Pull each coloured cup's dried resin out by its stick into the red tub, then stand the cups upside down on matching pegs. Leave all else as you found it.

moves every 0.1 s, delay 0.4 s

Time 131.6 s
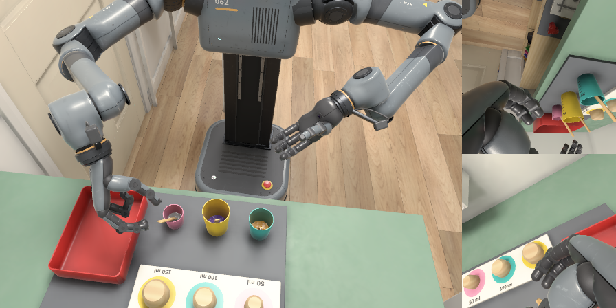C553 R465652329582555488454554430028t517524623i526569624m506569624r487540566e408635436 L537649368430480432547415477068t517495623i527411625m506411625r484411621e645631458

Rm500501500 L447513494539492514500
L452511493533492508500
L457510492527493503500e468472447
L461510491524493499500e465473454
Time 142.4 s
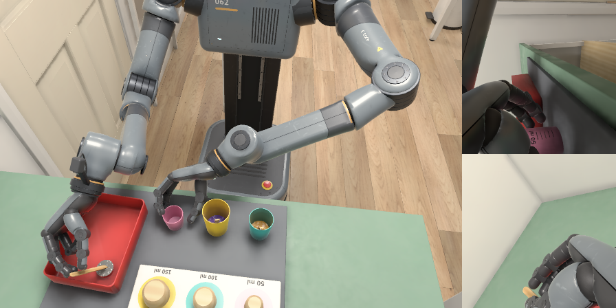C553 R432662307538537415409529472014t517530623i525561625m506561625r487541559e439672438 L476678343472559424594503467054t517488624i527419625m506416625r485422621e594627394

R547485511517473502500 L550494502499500499500
R556496509515474502500r500500501 L538501494499499499500r500501500
R559502508513476500500 L523504491
R559507506512477499500 L509504494
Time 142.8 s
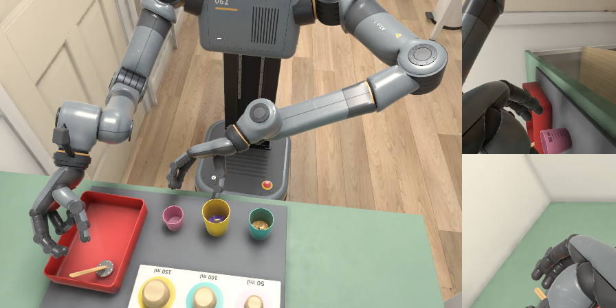C553 R435648314551547428414533460034t517521623i526572625m506572625r487540566e433666435 L489669353473558423595502468079t517500624i528406625m506404624r483405621e606620398

R559509505510476499500 L503501497
R559510505509475498500e515488485
R559511505509474497500
R552510503508472496500
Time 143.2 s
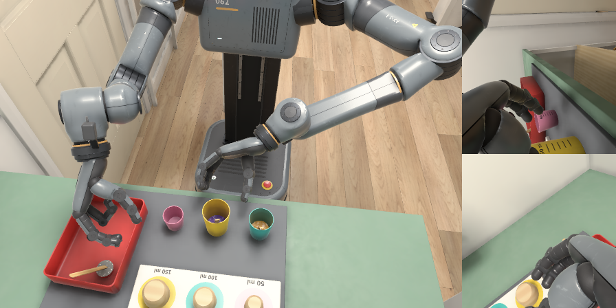C553 R460647319571560463433542439035t517521623i526572625m506572625r487540567e434659428 L503669351474558422595500469078t517501624i528406625m506406624r483406621e618617407

R544509502508470494500
R527506500505477495500
R512503500502487497500
R503501500501495498500
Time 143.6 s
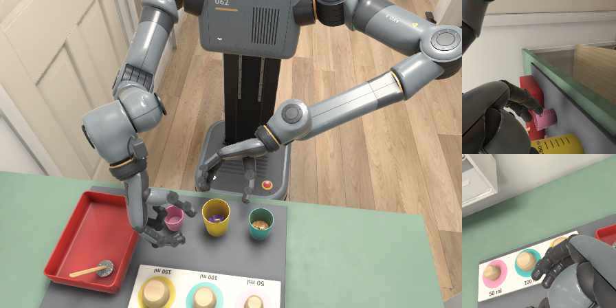C553 R486651322580560501461554425035t517521623i526572625m506572625r487540567e442654421 L503669351474558422595500469078t517500624i528406625m506406624r483406621e619616407

hold
hold
hold
hold
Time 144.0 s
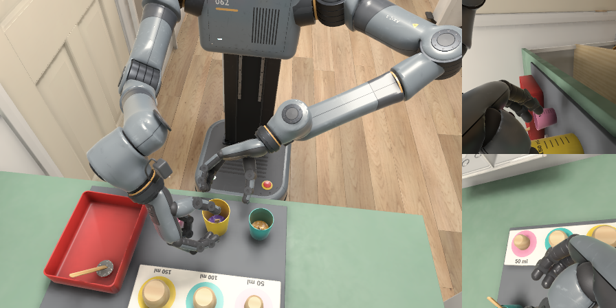C553 R496653324579554527486560421035t517521623i526572625m506572625r487540567e449645415 L503669351474558422595500469078t517500624i528406625m506406624r483406621e619616407

L498503496t500497500i500501500m500503500r500503500
L496507491t500495500i500504500m500505500r500505500
L495511484499501500500t500495500m500505500r500505500
L493514479t500495500i500504500m500505500r500505500
L493516478t500495500i500504500m500505500r500505500
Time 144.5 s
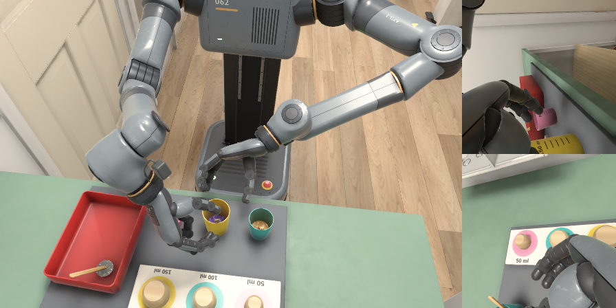C553 R496653324580553528487561422035t517521623i526572625m506572625r487540567e449645414 L503669351474558422595500469078t517500624i528406625m506406624r483406621e619616407

L493515481t500495500m500505500r500505500
L495510486t500496500i500504500m500505500r500505500
L497505492t500496500i500504500m500505500r500505500
L499502497t500496500i500504500m500505500r500505500
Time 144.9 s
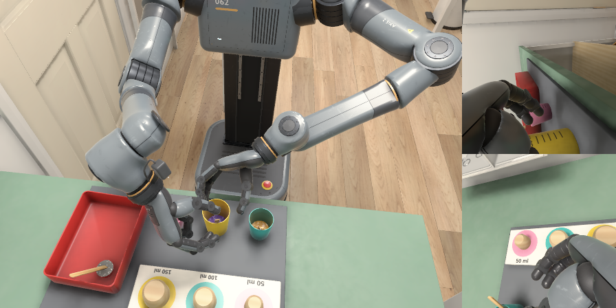C553 R496653324580554528487561422035t517521623i526572625m506572625r487540567e449645414 L501672346474557422595500468070t517496624i528410625m506411624r484411621e615620404

R499499501 Lt500496500i500504500m500505500r500505500
R498498501 Lt500496500i500504500m500505500r500505500
R497498501 L500499501t500496500i500504500m500505500r500505500
R497498501500499501500 L500496505502500504500t500501500i500505500m500499500r500505500
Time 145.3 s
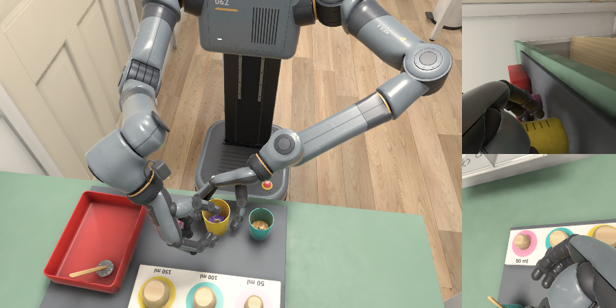C553 R496653323580554528487561422035t517521623i526572625m506572625r487540567e449645414 L499678338474557422595500468059t517491624i527414625m506417624r484417621e611624401

L500493508504500509500i500505500m500499500r500505500
R501499500 L500490508508499516500i499506500r500499500
R503501499499500500500 L501488505512499522500i499506500r500498500
R503501499 L502487498513500525500t500499500i500501500r500501500
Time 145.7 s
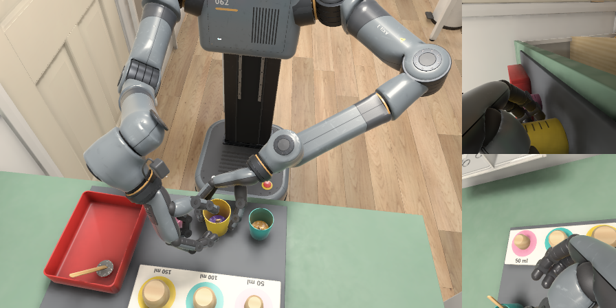C553 R495653324580554528487561422035t517521623i526572625m506572625r487540567e449645414 L499678338474557422595500468050t517487624i527420625m506422625r485424621e611624401

R502501499 L502487492512501524500t501482498i499508498m500505499
L502489491509501517500t502466493i499516496m500510498r500504499
R500501500 L501492493505501510500t504455487i498523493m500513497r500506499
L500496497502501505500t504458487i498524493m500511497r501507498
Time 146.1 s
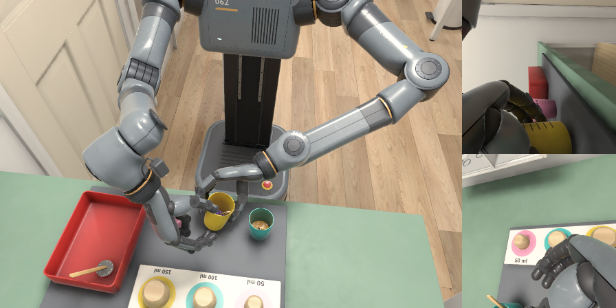C553 R495653324579554528487560421035t517521623i526572625m506572625r487540567e449644414 L498674341461559429592524470050t517489624i526425625m506421625r485425621e616635407

Lt504457486i498527492m500514497
L500499500
hold
Rt500502500i500498500m500497500 Lt504457485i498526492
